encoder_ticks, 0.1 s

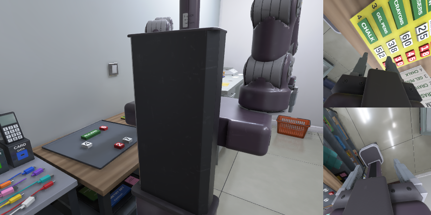R joints 10 -5 29 129 0 27 2, 293 -230 239, 0 0 -100, -21 -98 0, 94. L joints 22 32 32 77 0 38 114, 471 357 159, 2 0 -100, 69 73 1, 53. Torso joints 826. Base. Camera -535 -202 457, 81 50 -30, 52 -85 -2
2164,1989,2379,3517,2046,2355,2075,94,2302,2413,2409,2928,2051,2479,3347,53,826,0,0,2048

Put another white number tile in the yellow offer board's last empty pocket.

2164,1989,2378,3517,2047,2355,2074,94,2288,2318,2442,3023,2059,2452,3223,53,826,0,0,2048
